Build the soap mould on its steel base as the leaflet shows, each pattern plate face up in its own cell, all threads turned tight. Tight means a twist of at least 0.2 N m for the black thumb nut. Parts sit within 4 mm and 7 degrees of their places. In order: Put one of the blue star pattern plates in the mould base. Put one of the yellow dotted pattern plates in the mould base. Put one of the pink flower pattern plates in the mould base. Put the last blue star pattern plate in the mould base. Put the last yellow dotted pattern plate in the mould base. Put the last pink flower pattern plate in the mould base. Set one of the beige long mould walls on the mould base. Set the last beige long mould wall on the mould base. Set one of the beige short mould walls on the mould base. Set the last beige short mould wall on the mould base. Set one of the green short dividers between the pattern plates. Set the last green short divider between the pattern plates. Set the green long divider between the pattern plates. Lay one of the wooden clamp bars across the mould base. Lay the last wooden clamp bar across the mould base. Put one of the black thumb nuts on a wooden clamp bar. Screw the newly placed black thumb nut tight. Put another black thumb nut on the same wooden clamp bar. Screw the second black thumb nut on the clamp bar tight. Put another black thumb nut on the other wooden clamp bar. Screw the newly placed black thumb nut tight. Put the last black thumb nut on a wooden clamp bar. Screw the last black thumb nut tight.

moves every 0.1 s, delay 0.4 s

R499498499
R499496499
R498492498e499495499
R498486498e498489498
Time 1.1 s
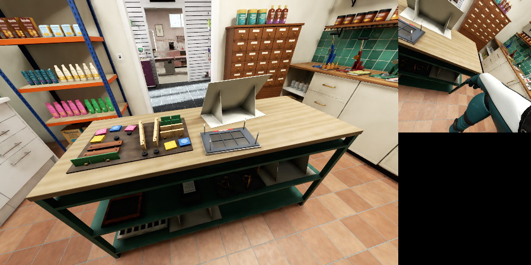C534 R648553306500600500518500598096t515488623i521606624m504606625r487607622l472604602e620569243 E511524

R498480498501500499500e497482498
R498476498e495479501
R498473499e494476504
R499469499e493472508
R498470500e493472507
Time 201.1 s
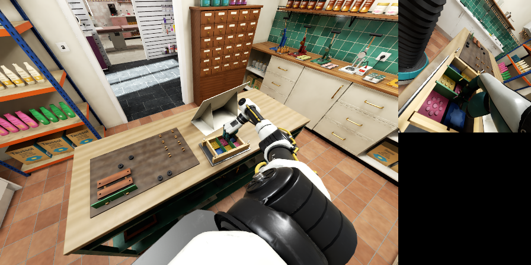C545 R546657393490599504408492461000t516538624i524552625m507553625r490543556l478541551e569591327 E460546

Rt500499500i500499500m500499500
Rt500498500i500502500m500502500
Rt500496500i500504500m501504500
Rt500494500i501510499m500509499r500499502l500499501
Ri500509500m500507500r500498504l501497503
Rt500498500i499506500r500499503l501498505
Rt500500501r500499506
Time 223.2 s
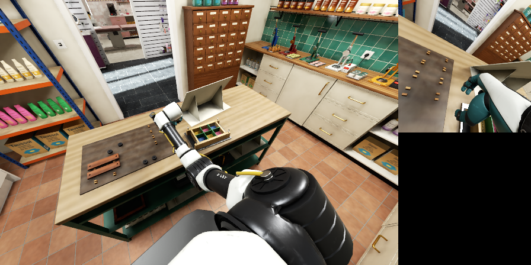C545 R462641404500600500485500599045t515517624i524577625m506577625r490540566l478539559e503612312 E460546

B500501501
B503507509
B507519524
B511533542
B514545557
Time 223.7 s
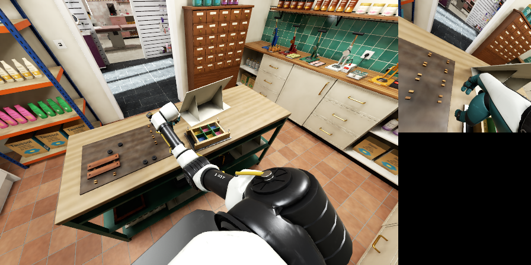C545 R460641404500600500486500599045t515517624i524577625m506577625r490540566l478539559e501611311 E460546

R493498497 B517554567
B518557570
B517555569
B515550564
B513541552
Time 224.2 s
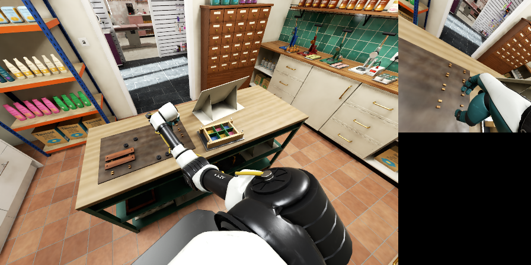C545 R458641403499600500486500599045t515517624i524577625m506577625r490540566l478539559e497611310 E460546

B509529537
B505514519
hold
hold
hold
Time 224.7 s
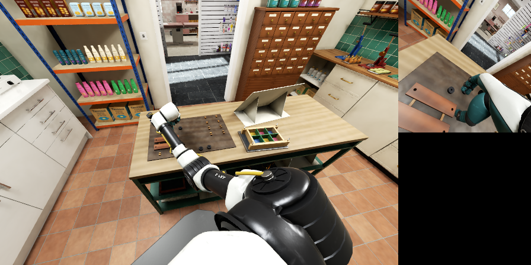C545 R461641404500600500486500599045t515517624i524577625m506577625r490540566l478539559e501612311 E460546

hold
hold
hold
hold
hold
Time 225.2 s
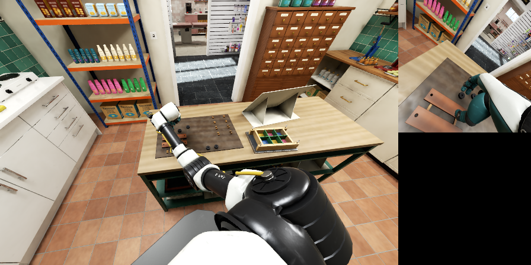C545 R460641404500600500486500599045t515517624i524577625m506577625r490540566l478539559e500611311 E460546

hold
hold
R500507498
R500518498
R501528498
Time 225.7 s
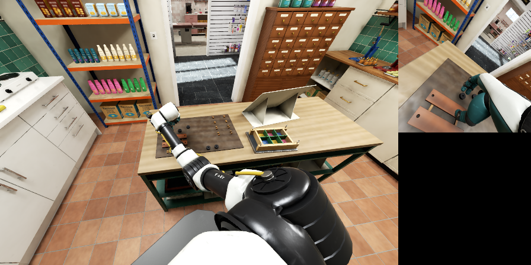C545 R460641404500600500486500599045t515517624i524577625m506577625r490540566l478539559e501611312 E460546

R502528499
R502525499
R502517499
R501508498
hold
